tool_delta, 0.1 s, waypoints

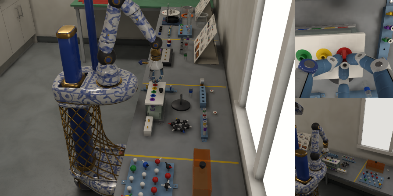R 32 1004 1719, -2 100 2, 63 0 77, 8, tips 0 -11 146, 11 6 146, -10 6 146. Base. Camera 1173, -1 55 83, 100 1 0

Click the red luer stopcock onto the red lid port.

R500500498500499500492t500508496i488492493m512494493 B500500500
